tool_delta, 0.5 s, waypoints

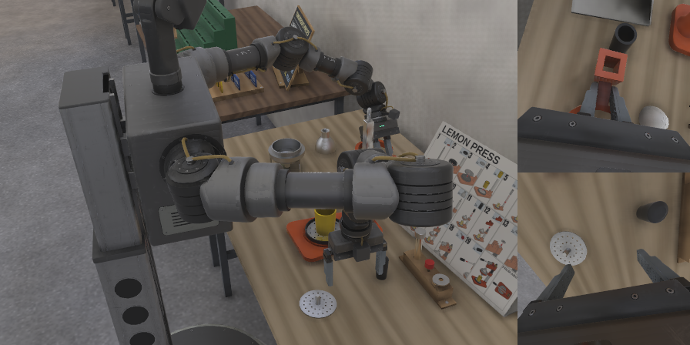R 162 887 920, 1 100 0, 97 -1 24, 110. L 335 916 1439, 16 84 -52, -95 -1 -31, 22. Base. Camera 973, -4 54 84, 100 6 0

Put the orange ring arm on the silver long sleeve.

R500499500500500500501 L652570384527484446478 B500500500
